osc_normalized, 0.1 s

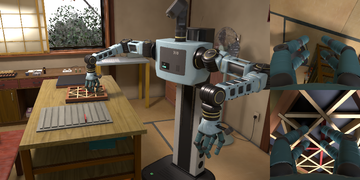R 328 -555 47, -4 -2 -100, 95 30 -4, 23, tips 19 -20 131, 19 20 130, -19 19 131, -19 -21 131. L 424 484 88, 0 5 -100, 99 -15 0, 24, tips 19 20 131, 19 -20 131, -19 -20 130, -19 21 131. Base. Camera 1133 915 587, -60 -74 -31, -77 63 0

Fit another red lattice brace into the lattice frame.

[0.002, 0.001, 0.013, 0.000, 0.000, 0.000, 0.56, 0.000, 0.000, 0.000, 0.000, 0.006, 0.006, 0.000, 0.000, 0.000, 0.000, 0.000, 0.000, 0.000, -0.002, 0.001, 0.000, 0.000, 0.000, 0.56, 0.000, 0.000, 0.000, 0.000, 0.000, 0.000, 0.000, 0.000, 0.000, 0.000, 0.000, 0.000, 0.000, 0.000, 0.000]
